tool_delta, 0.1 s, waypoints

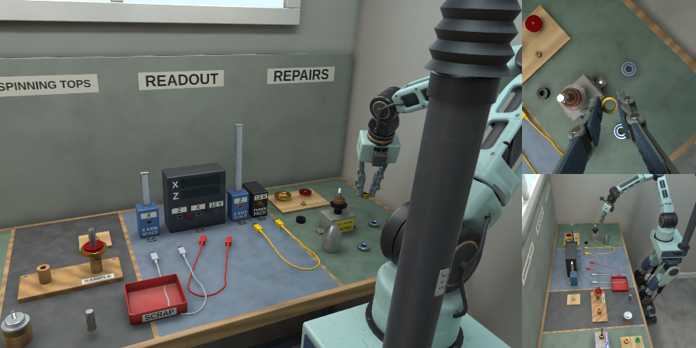R 312 469 1063, 2 93 36, 100 0 -6, 23. Base. Camera 621, 1 38 93, 100 -3 0

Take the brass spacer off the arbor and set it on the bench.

R463538553499499502490 B500499500
